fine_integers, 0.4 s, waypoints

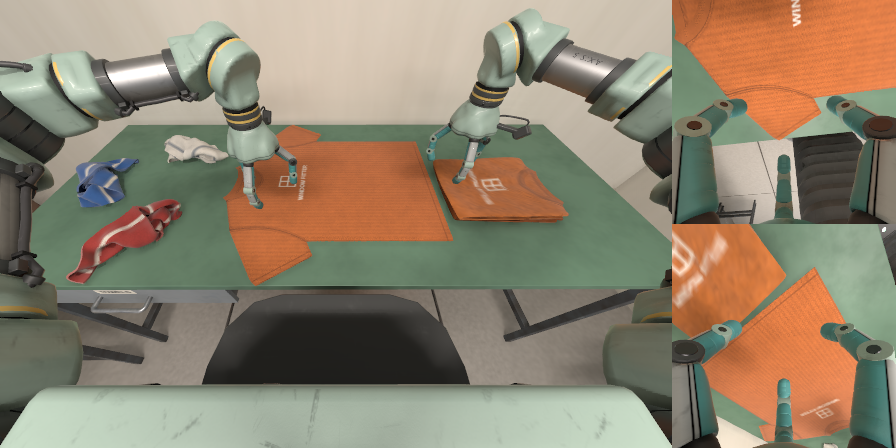R 564 -294 980, -1 0 -100, -38 93 0, 97, tips 0 -61 147, 47 27 147, -47 27 147. L 486 159 980, -1 0 -100, 38 -92 0, 97, tips 0 61 147, 47 -27 147, -47 -27 147. Base. Head 0 52. Camera 102 -1 1333, 61 0 -79, 0 -100 0
56425,-29442,98022,5996,-30784,-50,9667,0,-6056,14669,4703,2697,14677,-4703,2698,14677,48562,15851,97983,30816,6093,-84,9747,0,6122,14699,4719,-2724,14693,-4719,-2723,14692,0,0,0,-4,9086

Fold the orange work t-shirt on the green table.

56497,-29684,95169,10376,-29641,-37,6506,0,-4735,14675,3108,1745,14683,-3108,1746,14683,50978,20598,95125,29639,10357,-36,6439,0,4680,14699,3084,-1749,14693,-3084,-1749,14692,0,-5,1,-31,9080
